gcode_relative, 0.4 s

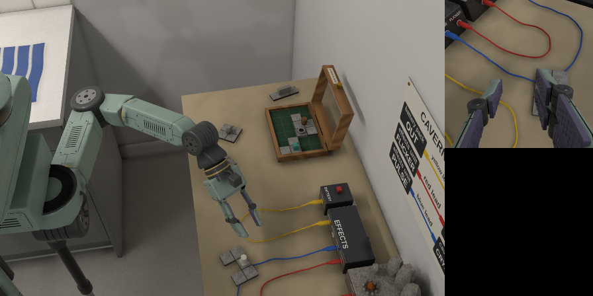R 655 -2 896, 38 -62 -68, -85 -52 -1, 40. Camera 590 -692 1976, 2 66 -75, 99 -9 -6

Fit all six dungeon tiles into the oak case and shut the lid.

G91 G1 X-20.2 Y-35.0 Z-16.9 A-0.6 B-0.5 C-7.0 S39.6
